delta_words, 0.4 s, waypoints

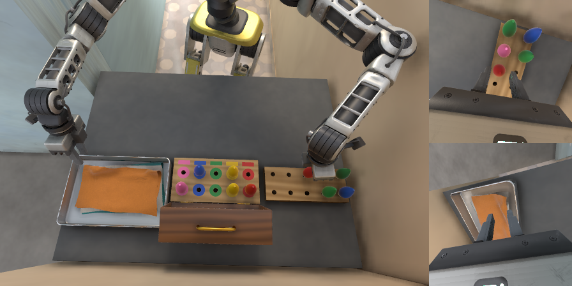R -389 672 222, -1 95 -32, 2 32 95, 28. L 321 658 186, 31 95 0, 0 0 -100, 41. Base. Camera 1561, 2 93 37, 100 -2 0

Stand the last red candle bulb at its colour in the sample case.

R right 0 L down 54 tipaway 0 B500500500
